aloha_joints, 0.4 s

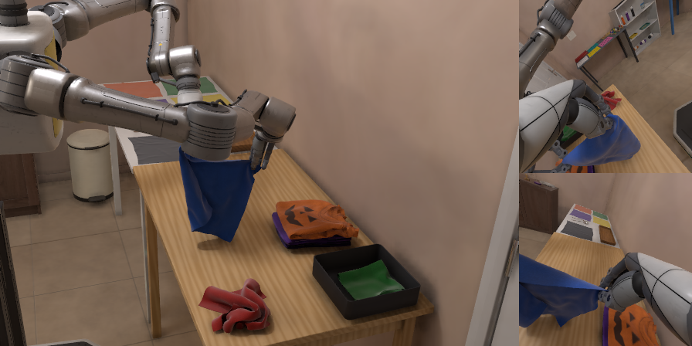R joints 73 41 -76 92 102 -45 -13, 638 -1 1021, -20 9 -97, 29 96 3, 0, tips 18 47 132, 25 60 135, 6 59 134, -11 56 131. L joints 91 56 -100 136 67 -28 20, 449 4 1092, 0 -4 -100, -2 100 -4, 0, tips 18 -48 132, 25 -60 135, 6 -59 135, -11 -55 131. Torso joints 848. Base. Camera 267 -1480 1747, 23 87 -44, 97 -23 4
[1.589, 0.970, -1.751, 2.377, 1.177, -0.480, 0.341, 0.00, 0.018, -0.048, 0.132, 0.025, -0.060, 0.135, 0.006, -0.059, 0.135, -0.011, -0.055, 0.131, 1.274, 0.712, -1.331, 1.609, 1.788, -0.788, -0.231, 0.00, 0.018, 0.047, 0.132, 0.025, 0.060, 0.135, 0.006, 0.059, 0.134, -0.011, 0.056, 0.131, 0.848, 0.000, 0.000, 0.000]

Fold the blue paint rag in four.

[1.538, 0.927, -1.739, 2.382, 1.079, -0.527, 0.409, 0.00, 0.019, -0.061, 0.126, 0.023, -0.050, 0.131, 0.006, -0.055, 0.133, -0.011, -0.055, 0.131, 1.319, 0.713, -1.311, 1.597, 1.805, -0.860, -0.418, 0.00, 0.019, 0.060, 0.127, 0.023, 0.050, 0.132, 0.006, 0.056, 0.133, -0.011, 0.055, 0.131, 0.850, 0.000, 0.000, 0.000]
